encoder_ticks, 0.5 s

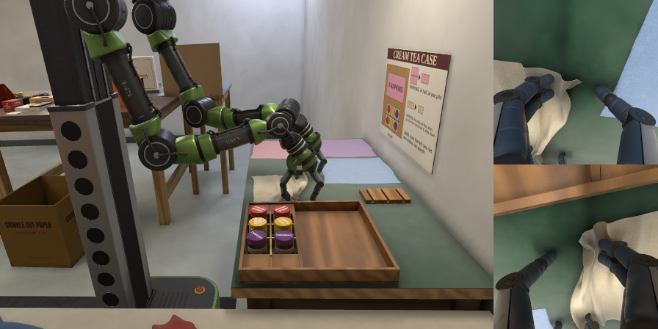R joints -11 9 95 -12 -66 -163, 576 -148 18, -1 -1 -100, -100 9 1, 58, tips 0 -36 145, 12 39 147, -12 39 147. L joints -22 19 80 -18 -64 -151, 616 35 17, 0 0 -100, 100 6 0, 57, tips 0 36 145, 12 -38 147, -12 -39 147. Torso joints 670. Base. Camera 481 -1097 487, -7 93 -35, 100 5 -5
1925,2147,3125,1916,1302,194,58,0,-36,145,12,39,147,-12,39,147,1795,2268,2957,1841,1324,326,57,0,36,145,12,-38,147,-12,-39,147,670,0,0,2048

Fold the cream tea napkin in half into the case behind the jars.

1923,2136,3173,1921,1272,180,51,0,-32,145,12,35,147,-12,34,147,1790,2255,3014,1845,1288,312,58,0,38,145,12,-37,147,-12,-36,147,669,0,0,2048
